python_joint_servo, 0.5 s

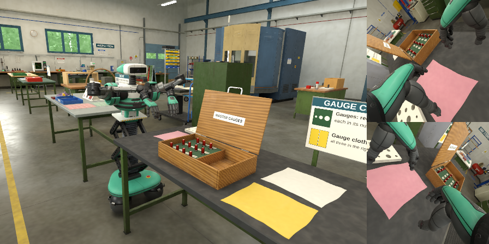R joints 118 47 -100 111 -102 63 -133, 528 -83 184, 0 0 -100, 93 37 0, 62, tips 14 9 125, 21 86 126, 4 85 125, -12 86 122, -28 88 110. L joints 134 43 -117 111 85 -53 49, 529 83 185, 0 0 -100, -93 38 0, 96, tips 15 12 123, 21 -105 124, 4 -107 125, -13 -107 122, -28 -103 103. Torso joints 225. Base. Camera 1962 -987 573, -74 62 -25, 64 77 3
right.servo_j([2.068, 0.828, -1.740, 1.941, -1.778, 1.096, -2.314])
right.gripper.move(0.062)
right.move_thumb(0.014, 0.009, 0.125)
right.move_index(0.021, 0.086, 0.126)
right.move_middle(0.004, 0.085, 0.125)
right.move_ring(-0.012, 0.086, 0.122)
right.move_little(-0.028, 0.088, 0.110)
left.servo_j([2.333, 0.752, -2.044, 1.932, 1.491, -0.918, 0.856])
left.gripper.move(0.096)
left.move_thumb(0.015, 0.012, 0.123)
left.move_index(0.021, -0.105, 0.124)
left.move_middle(0.004, -0.107, 0.125)
left.move_ring(-0.013, -0.107, 0.122)
left.move_little(-0.028, -0.103, 0.103)
torso.move(0.225)
base.move(0.000, 0.000, 0.000)

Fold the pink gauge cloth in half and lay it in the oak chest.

right.servo_j([2.067, 0.836, -1.741, 1.943, -1.777, 1.092, -2.319])
right.move_thumb(0.015, 0.008, 0.125)
right.move_middle(0.004, 0.086, 0.125)
right.move_little(-0.028, 0.087, 0.110)
left.servo_j([2.333, 0.743, -2.043, 1.929, 1.491, -0.920, 0.860])
left.move_thumb(0.015, 0.012, 0.124)
left.move_index(0.021, -0.106, 0.124)
left.move_middle(0.004, -0.106, 0.125)
left.move_little(-0.028, -0.105, 0.102)
base.move(0.009, 0.081, 0.000)
